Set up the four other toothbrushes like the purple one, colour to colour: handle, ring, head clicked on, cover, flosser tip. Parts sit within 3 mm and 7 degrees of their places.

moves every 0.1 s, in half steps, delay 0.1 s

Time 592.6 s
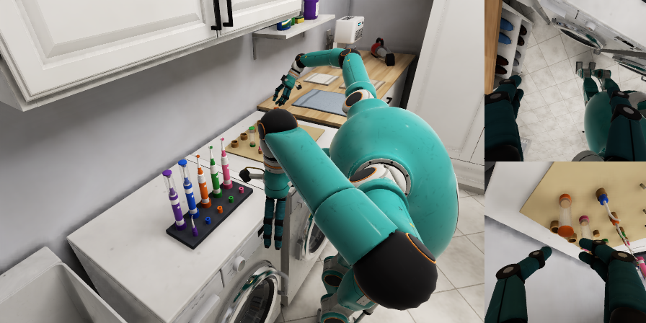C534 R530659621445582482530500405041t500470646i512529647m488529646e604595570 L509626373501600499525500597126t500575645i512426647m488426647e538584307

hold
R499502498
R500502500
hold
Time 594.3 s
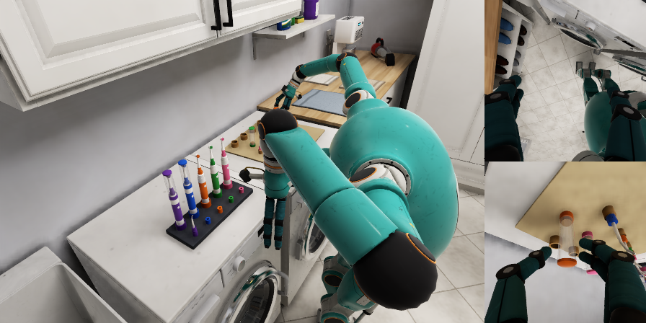C534 R531672621445582483530500405041t500470646i512529647m488529646e602599572 L509626373501600499525500597126t500575645i512426647m488426647e538584307

R497500500
R496502501
R496504501
R497502500
hold
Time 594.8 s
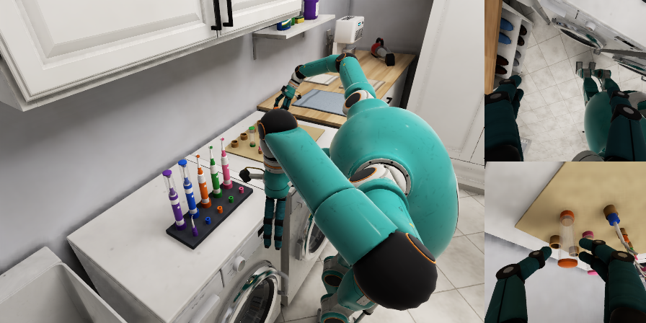C534 R530673621445582483530500405041t500470646i512529647m488529646e602599572 L509626373501600499525500597126t500575645i512426647m488426647e538584307

R499500498
hold
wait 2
Rt500506500i500495500m500496500
hold
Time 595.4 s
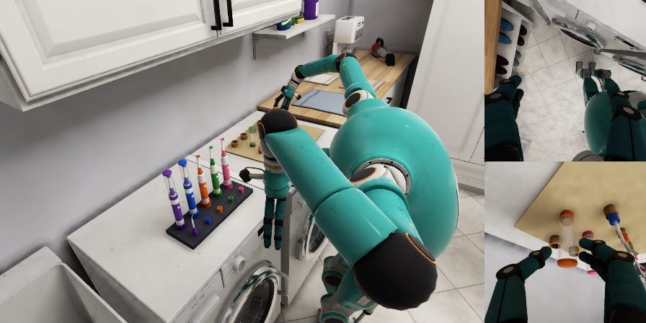C534 R530673621445582483530500405041t500470646i512529647m488529646e602599572 L509626373501600499525500597126t500575645i512426647m488426647e538584307

Rt500506500i500495500m500496500
Rt500506500i500495500m500496500
Rt500506500i500495500m500496500
Rt500506500i500495500m500496500
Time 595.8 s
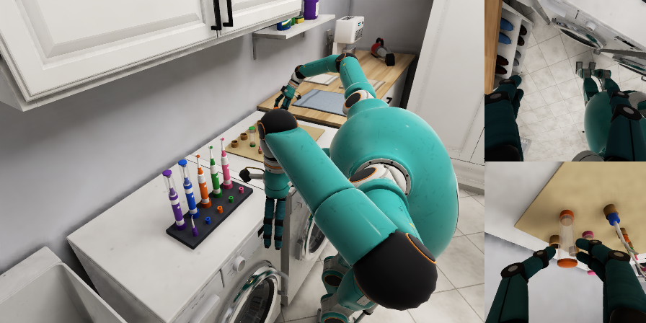C534 R530673621445582483530500405029t500478646i512523647m488524646e602599572 L509626373501600499525500597126t500575645i512426647m488426647e538584307

Rt500506500i500495500m500496500
Rt500501500i500500499m500496501
Rt500504498i500497499m500498499
Rt500507497i500494498m500496498
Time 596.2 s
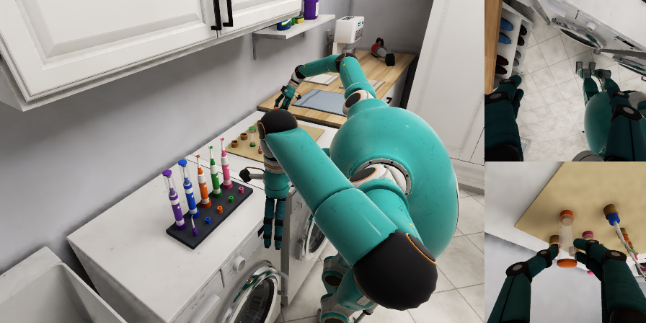C534 R530673621445582483530500405023t500481647i512521647m488521647e602599572 L509626373501600499525500597126t500575645i512426647m488426647e538584307

R500498500t500508497
R500490500
R500480500m500495499
R500474500
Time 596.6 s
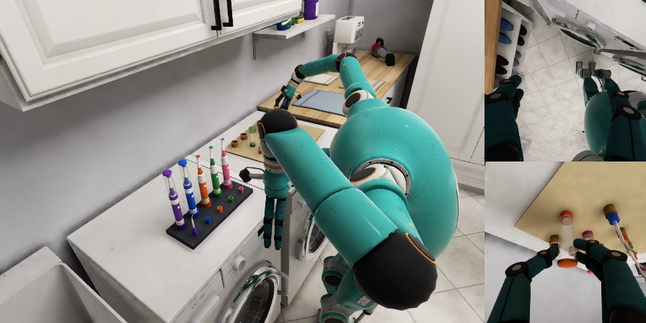C534 R530672621445582483530500405021t500482646i512520647m488521646e602599572 L509626373501600499525500597126t500575645i512426647m488426647e538584307

R499474498
R499480498
R500486500
R500490500
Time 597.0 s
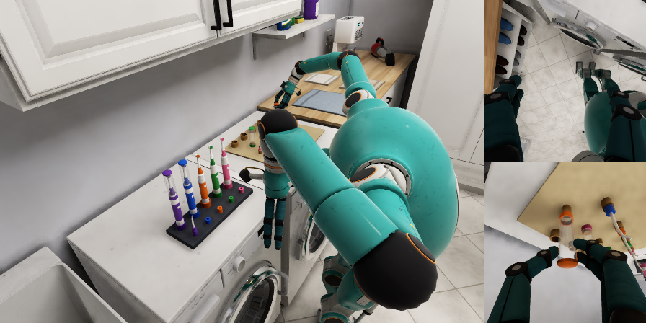C534 R530667621445582483530501405021t500482646i512520647m488521646e603597571 L509626373501600499525500597126t500575645i512426647m488426647e538584307

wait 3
R500500500
hold
hold
R502486499
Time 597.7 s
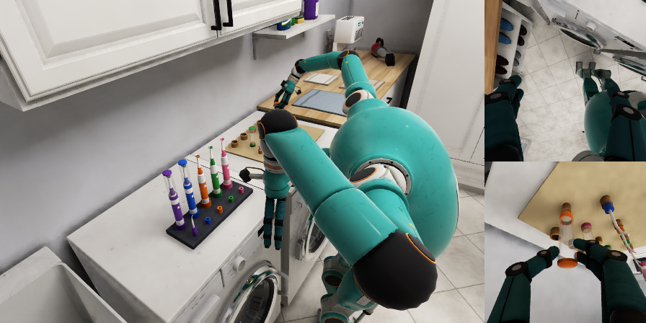C534 R530665621445582483530501405021t500482646i512520647m488521646e604596571 L509626373501600499525500597126t500575645i512426647m488426647e538584307

R500468497
R497444490
R491424476498500501500
R487416459
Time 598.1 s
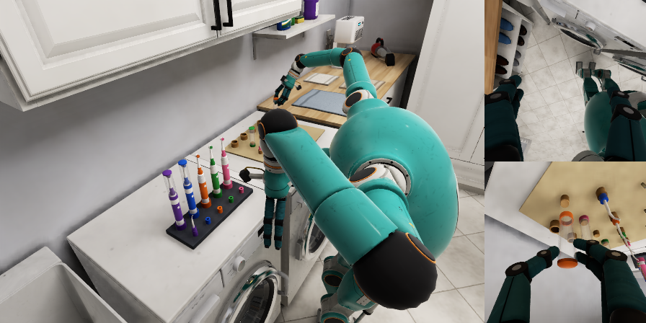C534 R530656619445582483530501405021t500482646i512520647m488521646e605594570 L509626373501600499525501597126t500575645i512426647m488426647e538584307

R481416441
R474428426
R468440416
R463450409497500500500
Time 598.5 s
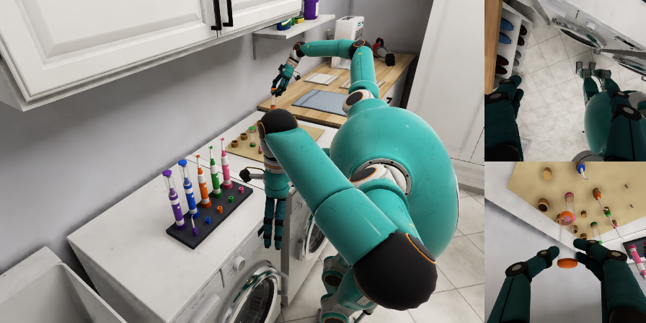C534 R525639606445582484529501404021t500482646i512520647m488521646e613586566 L509626373501600499525501597126t500575645i512426647m488426647e538584307

R460460406e520490489
R458466403
R455468403
R453470404
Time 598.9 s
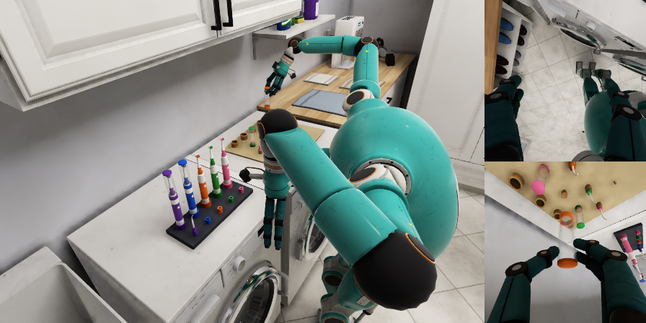C534 R515629582445582484529501404021t500482646i512520647m488521646e617582563 L509626373501600499525501597126t500575645i512426647m488426647e538584307

R450470407
R447472406
R447472406499502498500
R446472408
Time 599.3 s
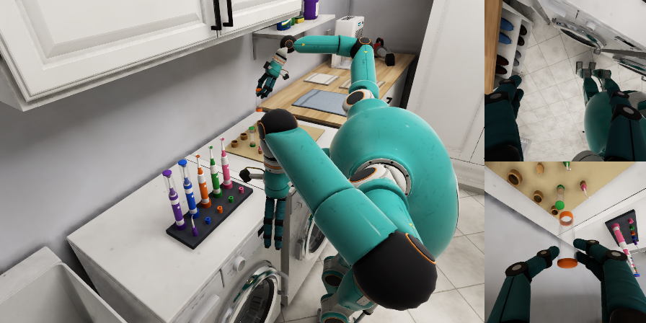C534 R504623561446583485528501404021t500482646i512520647m488521646e610585566 L509626373501600499525501597126t500575645i512426647m488426647e538584307

R444472409
R443472410e417528518
R443472410e404524511
R444470409499502498500e397520503
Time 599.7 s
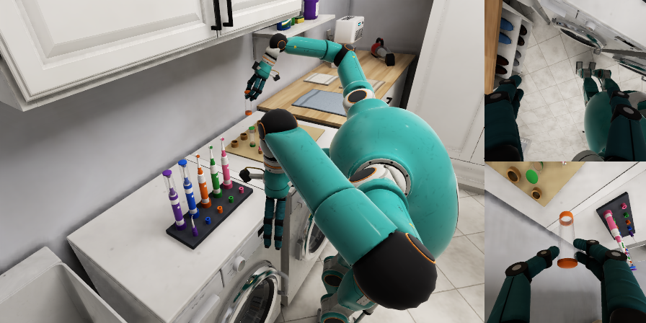C534 R492616541446583486528502404021t500482646i512520647m488521646e592592570 L509626373501600499525501597126t500575645i512426647m488426647e538584307

R447472409
R447470409
R449470408499502498500
R451470408
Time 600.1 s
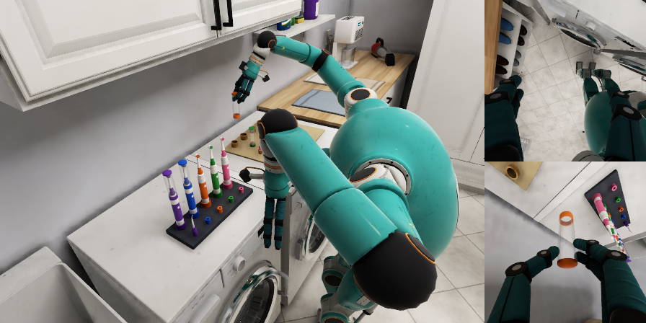C534 R481610523446583487526501404021t500482646i512520647m488521646e574593569 L509626373501600499525501597126t500575645i512426647m488426647e538584307

R453470407
R453470404500500500500
R453472404
R453476404500500500500
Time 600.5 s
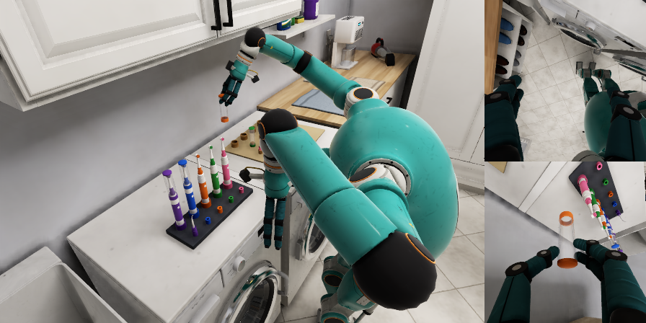C534 R471603502447584487526502403021t500482646i512520647m488521646e552590559 L509626373501600499525501597126t500575645i512426647m488426647e538584307

R453478404
R452480403
R452486403500500500500
R450492404
